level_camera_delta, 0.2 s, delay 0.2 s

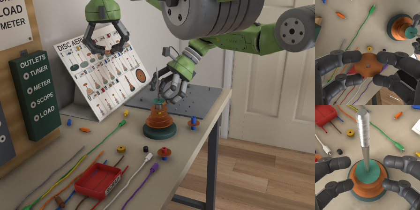R -12 396 868, -65 71 -28, -40 0 92, 41, tips 18 -28 131, 18 29 130, -18 28 130, -18 -28 130. L -150 240 834, 0 100 0, 99 0 11, 18, tips 18 18 131, 18 -15 131, -18 -14 131, -18 15 130. Base. Camera 520, -2 44 90, 100 4 0

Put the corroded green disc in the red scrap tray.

R483500493500500500501t500500500i500500500m500500500r500500500 L500500500500500500485t500496498i500506498m500505497r500495498 B500500500
